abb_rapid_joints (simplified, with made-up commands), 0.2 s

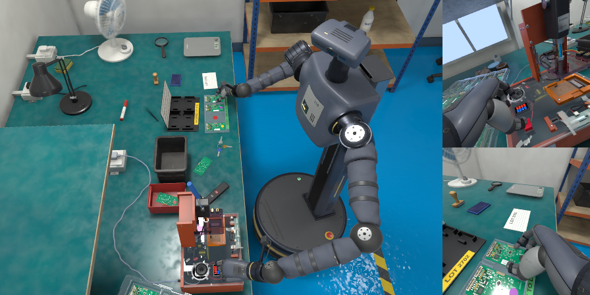R joints -35 35 10 110 -16 -67 137, 324 -542 19, 56 -15 -82, -25 -97 1, 19, tips 15 24 124, 15 70 125, 6 45 63, -10 43 56, -22 42 51. L joints 63 69 -89 78 -34 24 130, 592 379 149, 14 -40 -91, -93 27 -26, 27, tips 15 -18 125, 15 -76 126, 6 -43 74, -10 -40 66, -21 -39 59. Torso joints 738. Base. Camera 760 838 1542, -19 -56 -81, -95 32 0
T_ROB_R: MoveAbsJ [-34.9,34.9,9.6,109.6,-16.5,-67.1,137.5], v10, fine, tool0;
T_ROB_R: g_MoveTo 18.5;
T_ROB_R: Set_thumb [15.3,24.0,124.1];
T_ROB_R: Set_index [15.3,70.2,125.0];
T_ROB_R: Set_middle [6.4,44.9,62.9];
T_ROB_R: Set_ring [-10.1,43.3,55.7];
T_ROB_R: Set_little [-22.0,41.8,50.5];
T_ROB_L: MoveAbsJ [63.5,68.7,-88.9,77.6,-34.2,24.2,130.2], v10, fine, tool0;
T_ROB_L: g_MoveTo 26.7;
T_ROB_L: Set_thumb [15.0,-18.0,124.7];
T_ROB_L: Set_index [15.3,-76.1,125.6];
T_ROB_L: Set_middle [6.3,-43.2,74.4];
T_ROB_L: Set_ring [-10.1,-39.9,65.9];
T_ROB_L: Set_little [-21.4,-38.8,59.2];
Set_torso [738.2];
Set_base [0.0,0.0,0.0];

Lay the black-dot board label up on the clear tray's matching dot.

T_ROB_R: g_MoveTo 18.1;
T_ROB_R: Set_thumb [15.3,21.0,124.1];
T_ROB_R: Set_index [15.3,72.2,125.0];
T_ROB_R: Set_middle [6.4,43.9,71.9];
T_ROB_R: Set_ring [-10.1,39.3,61.7];
T_ROB_R: Set_little [-21.0,39.8,54.5];
T_ROB_L: g_MoveTo 26.8;
T_ROB_L: Set_thumb [14.8,-18.0,124.6];
T_ROB_L: Set_index [15.2,-76.0,125.6];
T_ROB_L: Set_middle [6.3,-43.1,74.2];
T_ROB_L: Set_ring [-10.2,-39.9,66.0];
T_ROB_L: Set_little [-21.0,-38.8,59.2];
Set_base [0.1,0.0,0.0];
